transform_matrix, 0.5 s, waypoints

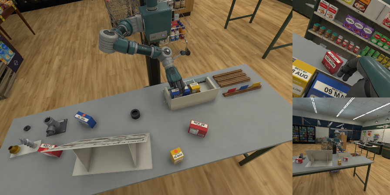R 572 17 961, 32 19 -93, 95 -6 32, 50, tips 15 14 124, 24 79 125, 6 79 125, -10 42 56, -22 42 51. Base. Camera 1091 -235 1603, -63 5 -78, 22 97 -11
matrix: -0.007 0.946 0.323 0.572 0.980 -0.058 0.191 0.017 0.200 0.318 -0.927 0.961; gripper: 0.050; thumb: 0.015 0.014 0.124; index: 0.024 0.079 0.125; middle: 0.006 0.079 0.125; ring: -0.010 0.042 0.056; little: -0.022 0.042 0.051
base: 0.000 0.000 0.000

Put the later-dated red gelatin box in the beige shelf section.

matrix: 0.250 0.895 0.368 0.678 0.946 -0.307 0.102 0.031 0.205 0.323 -0.924 1.003; gripper: 0.051; thumb: 0.015 0.015 0.124; index: 0.024 0.080 0.125; ring: -0.010 0.040 0.064; little: -0.022 0.040 0.057
